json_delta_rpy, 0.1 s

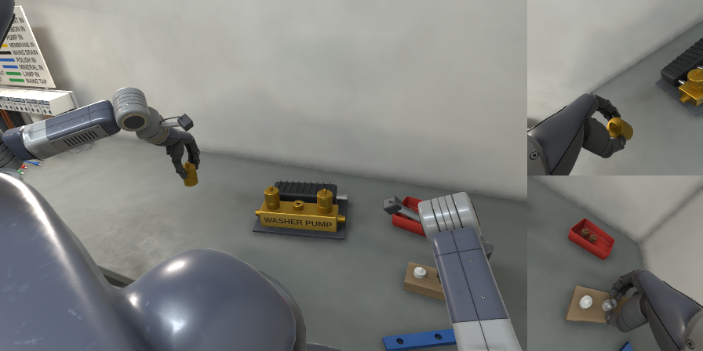R 565 -332 54, 0 0 -100, 97 -26 0, 26, tips 15 26 124, 24 68 125, 6 67 126, -10 40 66, -21 39 59. L 511 285 178, 0 0 -100, -97 -26 0, 31, tips 15 -25 124, 23 -71 126, 6 -70 125, -11 -43 56, -22 -42 51. Base. Camera -1 -334 594, 69 51 -51, 54 -84 -11

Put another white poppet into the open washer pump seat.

{"right": {"position": {"x": -0.1, "y": -0.3, "z": -4.2}, "grip": 0.19, "thumb": {"thumb_x": 0.1, "thumb_y": 1.0, "thumb_z": 0.0}, "index": {"index_x": 0.0, "index_y": -2.1, "index_z": 0.0}, "middle": {"middle_x": 0.0, "middle_y": -3.0, "middle_z": 0.0}}, "left": {"grip": 0.16}}
